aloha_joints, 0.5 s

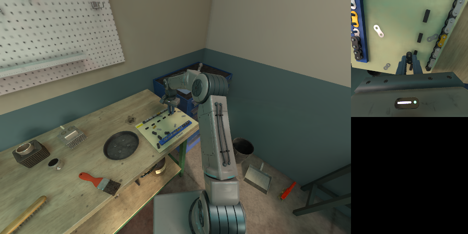R joints 5 46 24 77 -19 61 57, 664 98 55, 1 0 -100, 58 81 1, 14. Torso joints 528. Base. Camera 6 141 643, 71 -8 -70, -11 -99 0
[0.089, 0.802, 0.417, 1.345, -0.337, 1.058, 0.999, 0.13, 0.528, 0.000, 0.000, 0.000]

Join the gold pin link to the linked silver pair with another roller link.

[0.151, 0.572, 0.388, 1.695, -0.259, 0.917, 1.144, 0.00, 0.528, 0.000, 0.000, 0.000]
